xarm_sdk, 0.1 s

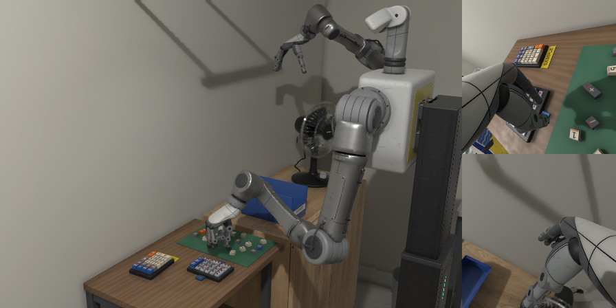R 535 -257 1382, 0 0 -100, 100 -6 0, 104, tips 9 -10 133, 25 112 135, 7 113 135, -11 113 131. L 486 305 862, -5 -5 -100, -63 -77 8, 11, tips 15 -31 135, 16 -70 135, 7 -47 80, -11 -43 71. Base. Camera -365 1536 1647, 52 -80 -30, -83 -55 1
right.set_servo_cartesian([534.7, -257.0, 1382.2, 180.0, -0.1, 86.4])
right.set_gripper_position(850)
right.move_thumb(8.8, -10.0, 133.1)
right.move_index(24.9, 112.3, 134.9)
right.move_middle(6.5, 112.7, 135.3)
right.move_ring(-11.4, 113.2, 131.3)
left.set_servo_cartesian([486.3, 305.4, 862.4, 175.7, 0.5, -39.2])
left.set_gripper_position(93)
left.move_thumb(15.3, -31.0, 134.7)
left.move_index(16.4, -70.4, 135.4)
left.move_middle(6.8, -46.6, 80.2)
left.move_ring(-10.8, -43.1, 70.8)
base.move(0.0, 0.0, 0.0)

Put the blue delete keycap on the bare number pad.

right.set_servo_cartesian([534.9, -257.0, 1382.1, 180.0, -0.1, 86.4])
right.move_thumb(8.8, -9.9, 133.1)
right.move_index(24.9, 112.2, 134.9)
right.move_middle(6.5, 112.7, 135.4)
right.move_ring(-11.4, 113.0, 131.4)
left.set_servo_cartesian([471.0, 280.7, 861.9, 176.4, -0.1, -60.7])
left.move_thumb(15.4, -30.6, 134.7)
left.move_index(16.2, -70.2, 135.4)
left.move_middle(6.4, -46.5, 79.6)
left.move_ring(-10.8, -43.0, 70.9)
